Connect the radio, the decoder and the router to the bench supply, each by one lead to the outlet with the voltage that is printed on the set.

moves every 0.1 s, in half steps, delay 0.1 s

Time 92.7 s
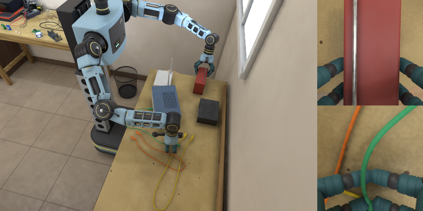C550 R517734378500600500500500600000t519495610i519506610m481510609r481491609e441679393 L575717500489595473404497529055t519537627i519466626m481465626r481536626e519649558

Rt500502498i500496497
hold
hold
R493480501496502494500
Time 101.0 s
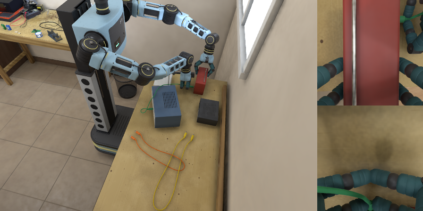C550 R548734484511599491527506596000t519495609i519506610m481509608r481491608e483668441 L575717501489595472404497528055t519537627i519465626m481465626r481536626e519649558

R514500493m500491494
R513500494r500508494
R511500494i500490492
hold
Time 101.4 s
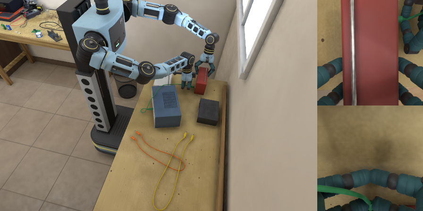C550 R550735483511599491527506596000t519495609i519506610m481509608r481491608e483668442 L576717501490595472403497526055t519536627i519464626m481465626r481536626e519649558

Li501536484m501535485r501464488
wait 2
R503498497 L491506501500508500500
L489506500500510500500
R504498495 L489506500500512500500
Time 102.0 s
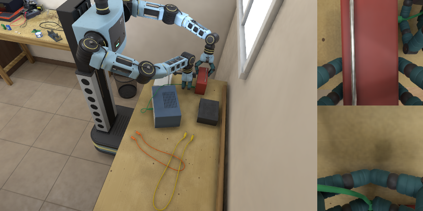C550 R550735483511599491527506596000t519495609i519506610m481509608r481491608e483667443 L576717501490595472403497526055t519536627i519464625m481465625r481536626e519649558

R504498495 L489506500500512500500
L487506501500512500500
L487506501500512500500
R503498497
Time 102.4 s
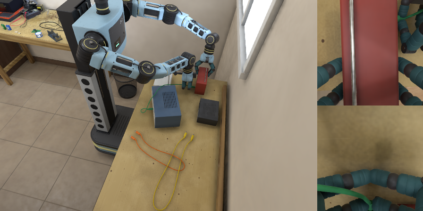C550 R550735483511599491527506596000t519495609i519506610m481509608r481491608e483667443 L575717501489595472404498528055t519536627i519464625m481465625r481536627e519649559

hold
hold
Li501536485m501535486r501464488
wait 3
R504498495 L488506502501512503500i501536485m501535486r501464487
R506498496 Li501536485m501535486r501464487
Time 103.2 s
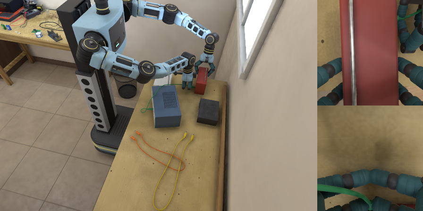C550 R550735483511599491527506596000t519495609i519506610m481509608r481491608e483667443 L575717501489595472404498529055t519535627i519464625m481465625r481536627e519649559

R507498494 L487506501t499480496i501536485m501535486r501464487
L487506501500512500500i501536485m501535486r501464487
Li501536486m501535487r501464488
Li501537486m501535487r501464488
